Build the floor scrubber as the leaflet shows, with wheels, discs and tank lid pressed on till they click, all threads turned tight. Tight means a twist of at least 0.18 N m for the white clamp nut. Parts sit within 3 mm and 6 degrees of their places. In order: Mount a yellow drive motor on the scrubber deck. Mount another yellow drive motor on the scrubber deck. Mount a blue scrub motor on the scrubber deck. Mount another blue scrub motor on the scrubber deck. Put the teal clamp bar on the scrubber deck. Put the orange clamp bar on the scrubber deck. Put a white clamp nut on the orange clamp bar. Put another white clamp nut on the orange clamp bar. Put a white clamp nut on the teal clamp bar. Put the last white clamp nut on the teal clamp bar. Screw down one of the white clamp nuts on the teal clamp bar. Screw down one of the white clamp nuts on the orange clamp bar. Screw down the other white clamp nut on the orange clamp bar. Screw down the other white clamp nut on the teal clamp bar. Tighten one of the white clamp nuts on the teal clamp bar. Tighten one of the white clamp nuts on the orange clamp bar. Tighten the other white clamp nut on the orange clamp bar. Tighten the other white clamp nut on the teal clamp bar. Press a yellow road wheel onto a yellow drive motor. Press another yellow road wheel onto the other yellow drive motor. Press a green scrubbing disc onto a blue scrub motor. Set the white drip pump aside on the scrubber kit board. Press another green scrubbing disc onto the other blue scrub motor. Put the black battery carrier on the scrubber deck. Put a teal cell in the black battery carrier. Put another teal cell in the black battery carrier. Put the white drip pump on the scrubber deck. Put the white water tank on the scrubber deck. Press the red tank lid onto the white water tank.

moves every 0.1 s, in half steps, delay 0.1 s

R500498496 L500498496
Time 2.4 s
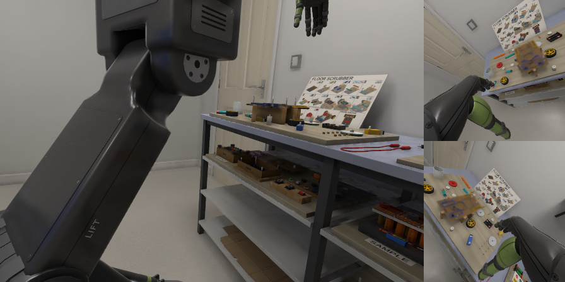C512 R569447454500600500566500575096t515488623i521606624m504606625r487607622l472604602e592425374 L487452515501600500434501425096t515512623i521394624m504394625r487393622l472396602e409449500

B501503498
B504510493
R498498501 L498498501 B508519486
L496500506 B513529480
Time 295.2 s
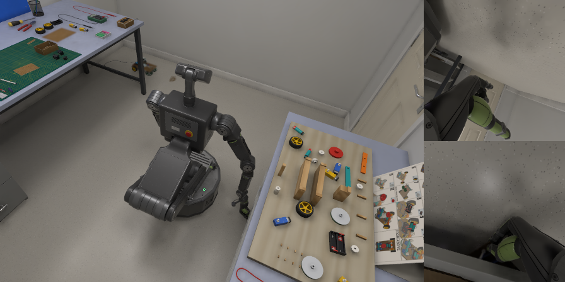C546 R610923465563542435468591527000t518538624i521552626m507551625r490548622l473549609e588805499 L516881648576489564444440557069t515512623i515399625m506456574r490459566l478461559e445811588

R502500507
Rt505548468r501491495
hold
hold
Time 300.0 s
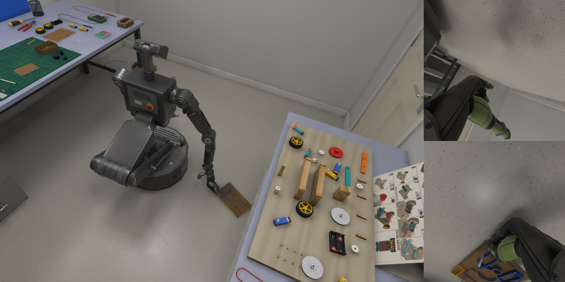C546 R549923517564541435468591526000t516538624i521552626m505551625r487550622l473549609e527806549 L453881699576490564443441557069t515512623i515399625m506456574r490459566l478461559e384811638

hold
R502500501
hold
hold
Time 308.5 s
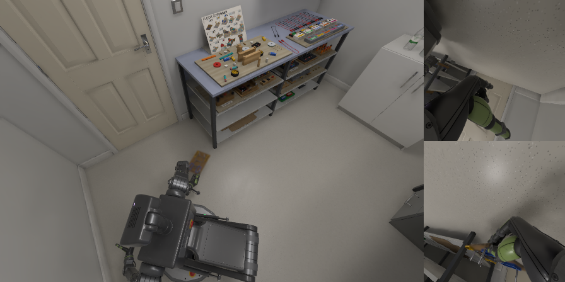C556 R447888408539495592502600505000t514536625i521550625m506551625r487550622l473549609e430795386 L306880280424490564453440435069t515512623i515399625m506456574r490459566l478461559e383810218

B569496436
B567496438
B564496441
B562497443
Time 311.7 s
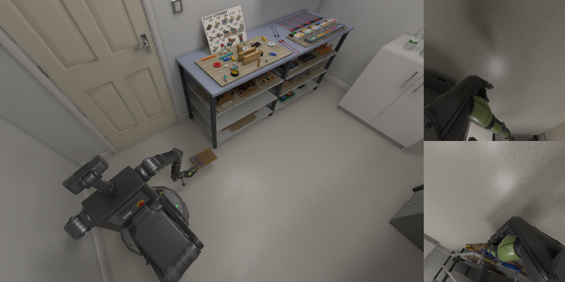C556 R440888422579495561504600503000t515536625i521550625m506551625r487549622l473549609e414795413 L254892357538526589487406533069t515512623i515399625m506456574r490459566l478461559e272802284

L497518455481544541500e469474478
L500518456480544539500
L500518456480544539500
L500518458479544542500
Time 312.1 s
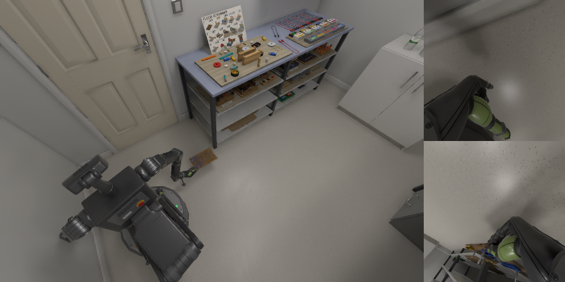C556 R440888422579495561504600503000t515536625i521550625m506551625r487549622l473549609e414794413 L254897346552552568529415543069t515512623i515399625m506456574r490459566l478461559e265797279

L500518458479544542500
L502518458480546539500
L502520456480546539500
L504520457479544542500
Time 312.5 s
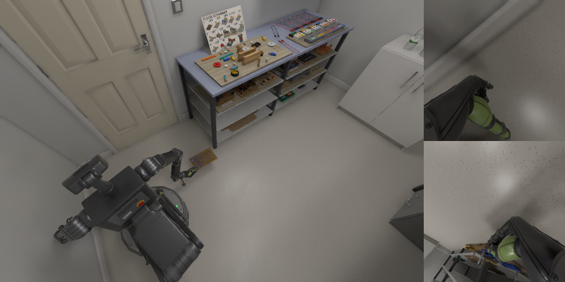C556 R440888422579495561504600503000t515536625i521550625m506551625r487549622l473549609e414795413 L254902336551576540566436538069t515512623i515399625m506456574r490459566l478461559e261793277

L504520457479544542500
L504520457481544541500
L505520461482542539500
L506518465483538534500
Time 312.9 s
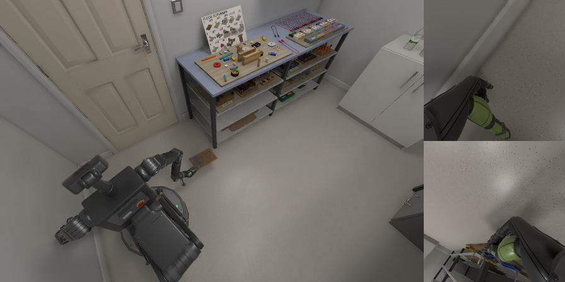C556 R440888422579495561504600503000t515536625i521550625m506551625r487549622l473549609e414795413 L254907325533593514592465520069t515512623i515399625m506456574r490459566l478461559e262794276

L503514476488528524500e510512505
L502508485492518517500
L500504492
hold
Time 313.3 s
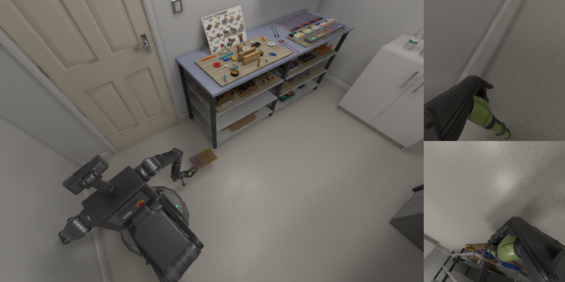C556 R440888422579495561504600503000t515536625i521550625m506551625r487549622l473549609e414795413 L255910320518598501598482504069t515512623i515399625m506456574r490459566l478461559e265796277

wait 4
L498500501
hold
L499500502
Rt509553462r502492496
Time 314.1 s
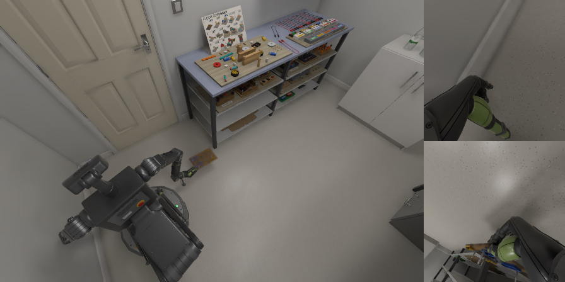C556 R440888422579495561504600503000t515536625i521550625m506551625r487549622l473549609e414795413 L255910320518598501598482504069t515512623i515399625m506456574r490459566l478461559e265797276

hold
hold
B504499500
B511496500
B520493500
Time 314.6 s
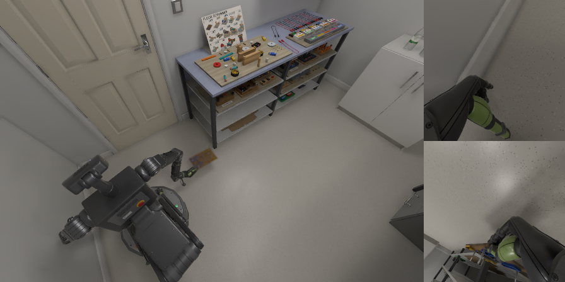C556 R440888422579495561504600504000t515536625i521550625m506551625r487549622l473549609e414795413 L254910320518598501598482504069t515512623i515399625m506456574r490459566l478461559e265797277

B528491500
B536489500
B542487500
B548485500
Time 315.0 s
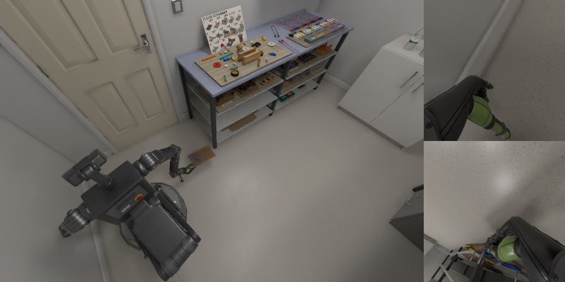C556 R434888432579495561504600504000t515536625i521550625m506551625r487549622l473549609e408795424 L248910331518598501598482504069t515512623i515399625m506456574r490459566l478461559e259797288

B554483500
B559482500
B562481500
B565479500
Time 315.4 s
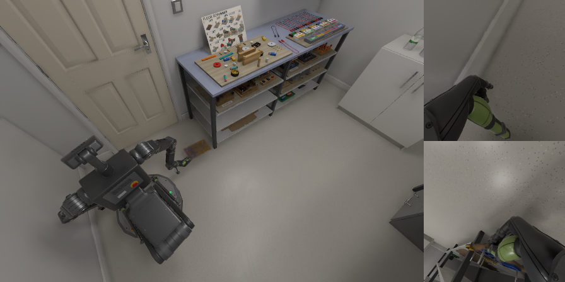C556 R422888453579495561504600503000t515536625i521550625m506551625r487549622l473549609e396795444 L236910351518598501598482504069t515512623i515399625m506456574r490459566l478461559e247797308

B566478500
B567478500
B567479500
B566480500
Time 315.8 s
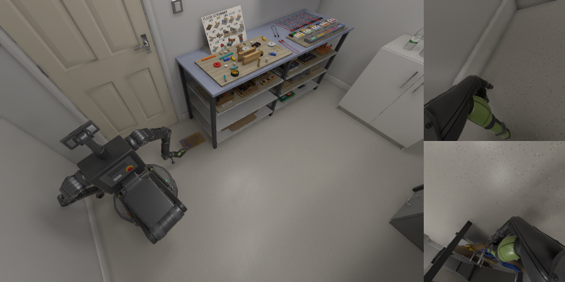C556 R408888479579495561504600503000t515536625i521550625m506551625r487549622l473549609e382795470 L222910378518598501598482504069t515512623i515399625m506456574r490459566l478461559e232797334

B564480500
B561481500
B556482500
B550484500
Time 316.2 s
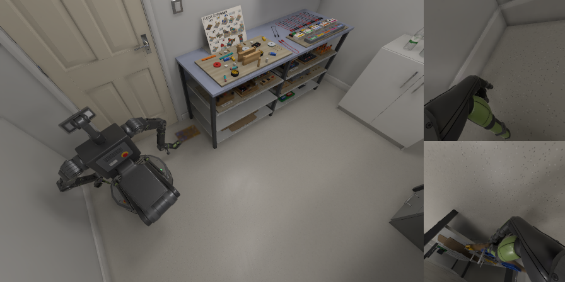C556 R393888505579495561504600503000t515536625i521550625m506551625r487549622l473549609e367795496 L207910403518598501598482504069t515512623i515399625m506456574r490459566l478461559e218797360

B544486500
B538488500
B531490500
B523493500
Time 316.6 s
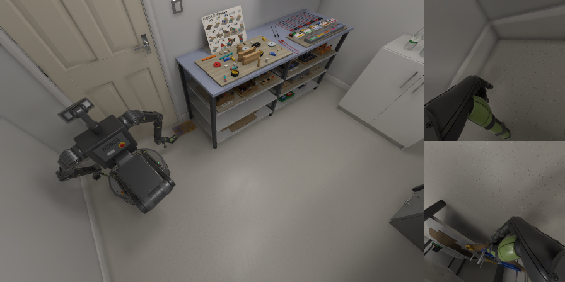C556 R383888523579495561504600503000t515536625i521550625m506551625r487549622l473549609e357795514 L197910421518598501598482504069t515512623i515399625m506456574r490459566l478461559e207797378

B516495500
B508498500
hold
hold
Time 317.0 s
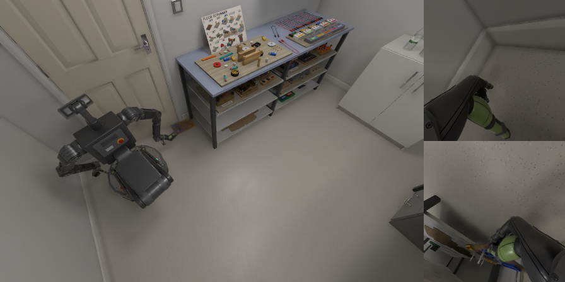C556 R379888530579495561504600503000t515536625i521550625m506551625r487549622l473549609e353795521 L193910428518598501598482504069t515512623i515399625m506456574r490459566l478461559e203797385

hold
hold
R493516506499500502500
R487532514496502507500
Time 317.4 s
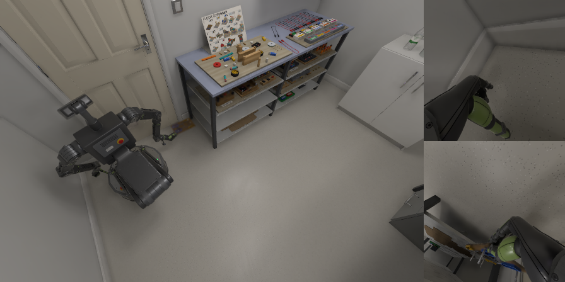C556 R379888529579495561504600503000t515536625i521550625m506551625r487549622l473549609e353795520 L193910428518598501598482504069t515512623i515399625m506456574r490459566l478461559e203797385

R484540515494502508500
R486538515494500508500
R486536515495500510500
R486532517495502510500
